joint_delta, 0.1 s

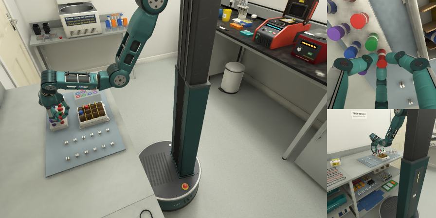R joints -8 24 82 -31 -81 -129, 558 15 71, 0 0 -100, -71 70 0, 15, tips 0 -15 153, 14 8 153, -13 8 153. Torso joints 775. Base. Camera 238 793 705, -19 -73 -65, -97 25 0

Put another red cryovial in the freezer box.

R500500499500500500485t500503497i495497497m506497496 B500500500
